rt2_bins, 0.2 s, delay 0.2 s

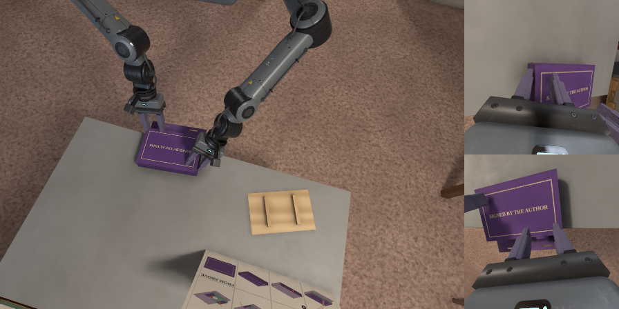R 584 -79 82, 38 11 -92, 2 -99 -11, 44. L 684 78 45, 36 -47 -80, -17 -88 44, 35. Base. Camera 975 200 890, -38 0 -93, -14 99 6

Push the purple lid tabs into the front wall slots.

0 107 145 120 125 103 127 91 128 128 128 128 128 128 159 128 128 128
